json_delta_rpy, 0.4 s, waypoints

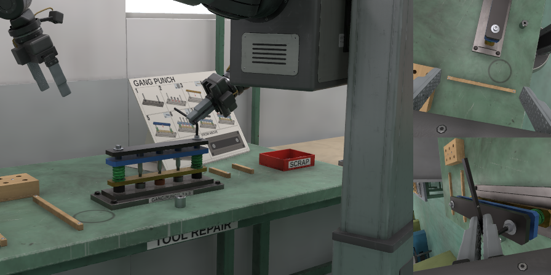R 439 -124 1043, 38 71 -59, 0 -64 -77, 5. L 560 233 1144, -12 -39 -91, -95 31 -1, 110. Base. Camera -500 1135 1293, 57 -80 -19, -81 -58 1

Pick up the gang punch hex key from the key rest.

{"right": {"position": {"x": 5.6, "y": -7.7, "z": -7.0}, "rotation": {"roll": 9.7, "pitch": 8.5, "yaw": -1.0}, "grip": 0.00}, "left": {"position": {"x": 0.2, "y": 0.2, "z": -0.2}}, "base": {"forward": -0.1, "left": 0.0, "turn_left": 0.0}}
